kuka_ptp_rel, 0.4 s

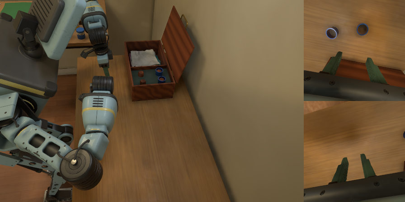R joints 135 49 -86 129 -76 95 -98, 391 -187 140, 0 0 -100, 1 100 0, 32. L joints 151 38 -103 128 102 -80 86, 412 131 141, 14 0 -99, 2 100 0, 60. Torso joints 311. Base. Camera 407 -810 959, 18 64 -74, 98 -19 7

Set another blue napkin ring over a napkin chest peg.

L: PTP_REL {A1 -2.58, A2 2.24, A3 -2.13, A4 9.74, A5 -5.95, A6 2.28, A7 7.95}
